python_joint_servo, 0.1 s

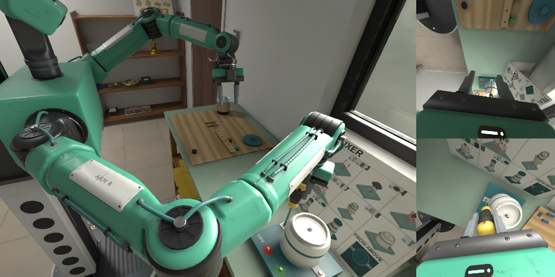R joints 95 57 -87 79 91 -94 -13, 665 -450 196, 4 2 -100, 58 -81 1, 33. L joints 122 11 -114 77 140 -66 134, 619 -68 311, -5 -36 -93, 99 -15 1, 50. Torso joints 601. Base. Camera 275 -729 647, 30 76 -57, 94 -35 3
right.servo_j([1.649, 0.993, -1.516, 1.383, 1.589, -1.648, -0.230])
right.gripper.move(0.033)
left.servo_j([2.131, 0.194, -1.990, 1.349, 2.435, -1.159, 2.346])
left.gripper.move(0.050)
torso.move(0.601)
base.move(0.000, 0.000, 0.000)

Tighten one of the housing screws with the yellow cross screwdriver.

right.servo_j([1.641, 0.993, -1.508, 1.388, 1.572, -1.650, 0.093])
right.gripper.move(0.000)
left.servo_j([2.131, 0.193, -1.990, 1.347, 2.435, -1.160, 2.345])
